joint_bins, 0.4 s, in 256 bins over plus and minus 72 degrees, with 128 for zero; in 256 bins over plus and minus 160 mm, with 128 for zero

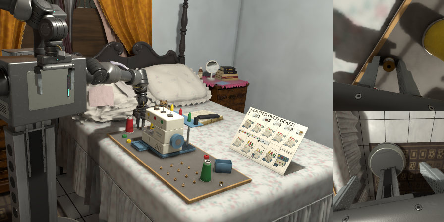R joints 161 14 -123 117 -44 56 -164, 371 -109 1223, 0 0 -100, 0 -100 0, 110. L joints 154 102 56 48 61 10 39, -133 782 715, 0 -1 -100, 99 14 0, 33. Torso joints 705. Base. Camera 1430 -672 1529, -64 70 -30, 72 69 7

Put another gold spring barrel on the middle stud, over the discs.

128 128 128 128 128 128 128 255 128 129 128 127 128 128 129 0 128 128 128 128
